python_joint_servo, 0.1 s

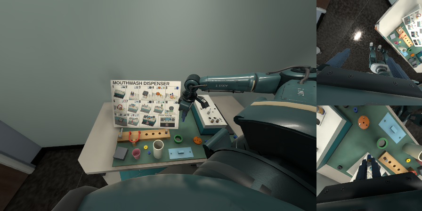R joints 99 87 -114 117 -96 76 8, 347 -404 178, 1 1 -100, -39 92 0, 13. L joints -16 146 43 76 142 -110 26, 392 278 620, 0 0 -100, 0 -100 0, 110. Torso joints 486. Base. Head -35 42. Camera 98 -48 621, 61 -43 -67, -57 -82 0
right.servo_j([1.731, 1.515, -1.994, 2.044, -1.682, 1.325, 0.144])
right.gripper.move(0.013)
left.servo_j([-0.286, 2.552, 0.748, 1.333, 2.473, -1.917, 0.461])
left.gripper.move(0.110)
torso.move(0.486)
base.move(0.000, 0.000, 0.000)
head.move(-0.611, 0.733)

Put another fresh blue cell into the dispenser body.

right.servo_j([1.739, 1.645, -1.949, 2.014, -1.673, 1.383, 0.107])
right.gripper.move(0.000)
head.move(-0.610, 0.732)
